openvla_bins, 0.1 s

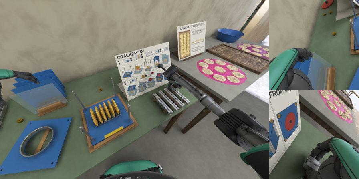R 274 -11 710, -2 67 74, 87 -36 35, 20, tips 15 30 124, 24 65 125, 6 65 125, -10 40 64, -21 39 57. L -492 9 419, -1 67 74, -40 67 -62, 96, tips 15 18 120, 21 -111 121, 4 -112 122, -12 -113 118, -28 -110 98. Base. Head -7 42. Camera 545, 1 -67 -74

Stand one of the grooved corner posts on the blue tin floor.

128 128 128 128 128 128 15 128 128 128 128 128 128 128 128 128 128 128 127 128 129 127 128 128 128 128 128 128 255 128 128 128 128 128 128 128 128 128 128 128 128 128 128 128 128 128 128 128 128
